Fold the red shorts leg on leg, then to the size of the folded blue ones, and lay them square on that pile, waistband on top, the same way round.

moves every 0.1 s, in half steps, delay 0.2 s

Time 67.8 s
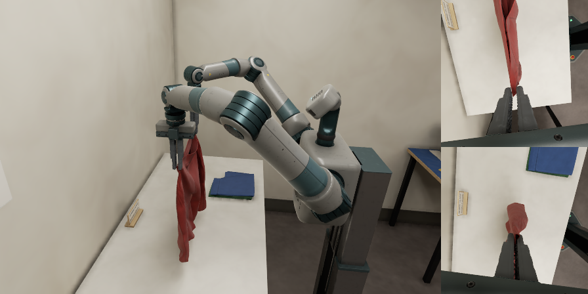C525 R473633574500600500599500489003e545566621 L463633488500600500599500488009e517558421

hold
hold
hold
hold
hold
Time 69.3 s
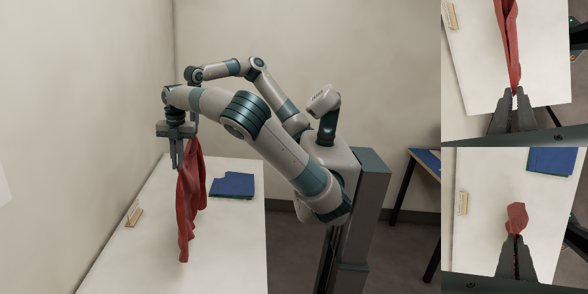C525 R473633574500600500599500489003e545566621 L463633488500600500599500488009e517558421

hold
hold
hold
hold
hold
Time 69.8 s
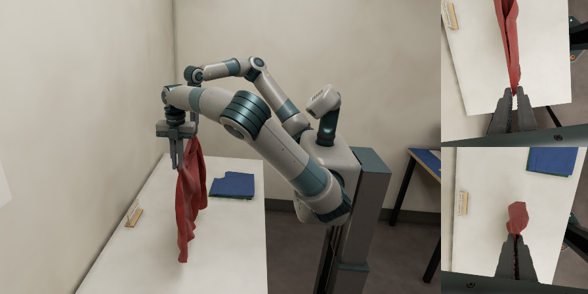C525 R473633574500600500599500489003e545566621 L463633488500600500599500488009e517558421

hold
hold
hold
hold
hold
hold
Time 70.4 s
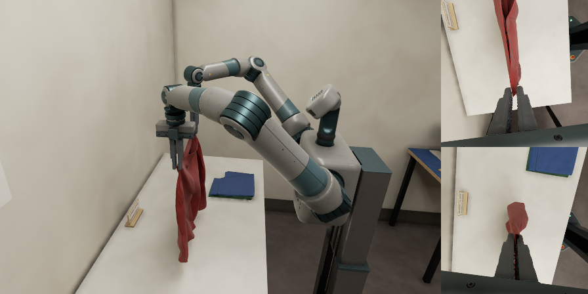C525 R473633574500600500599500489003e545566621 L463633488500600500599500488009e517558421

hold
hold
hold
hold
hold
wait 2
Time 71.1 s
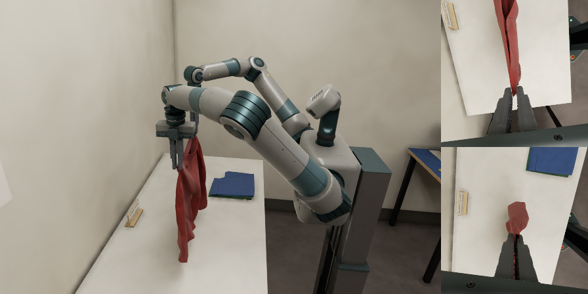C525 R473633574500600500599500489003e545566621 L463633488500600500599500488009e517558421

hold
R494496505502500502500 L494498503500500502500
R487496509502500504500 L485498507500500504500
R475496516501500508500 L475498514501500508500
R468496521501500510500 L468496521501500510500
R460496526501500512500 L460496526501500512500
R455496530501500512500 L455496530501500514500
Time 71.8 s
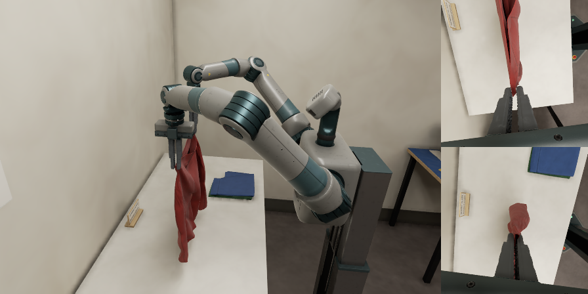C525 R470633575498600500599502489003e544567621 L461633490498600500599502488009e515559423

R449496533501500514500e488510499 L447496531501500514500
R443496536502500516500 L443496534502500516500
R439496538504500518500 L439496536502500516500e482512548
R436496540504500520500 L435496538504500518500e483512550
R434494540504500520500 L434496540504500520500
